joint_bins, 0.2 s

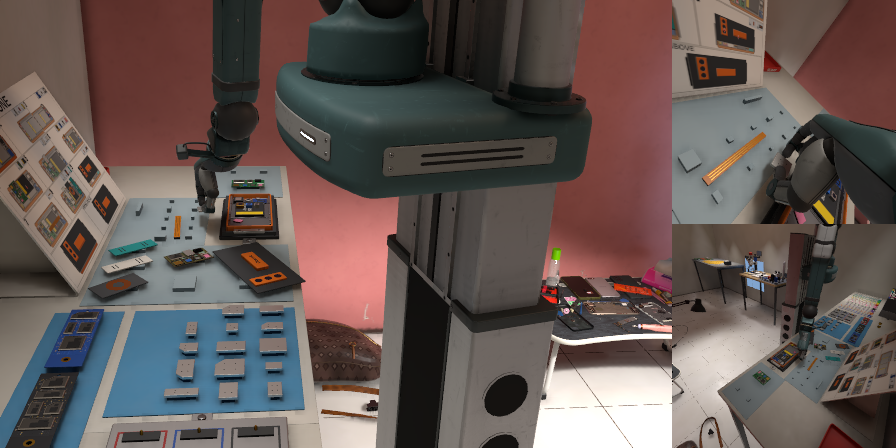R joints 80 67 106 -30 9, 171 -512 28, 10 1 -100, 4 -100 -1, 8, tips 18 30 107, 18 62 108, 7 44 63. Torso joints 803. Base. Camera 355 767 527, -31 -87 -38, -95 32 3

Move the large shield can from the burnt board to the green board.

138 135 101 149 130 0 128 128 128 128 128 128 128 128 128 128 128 128 128
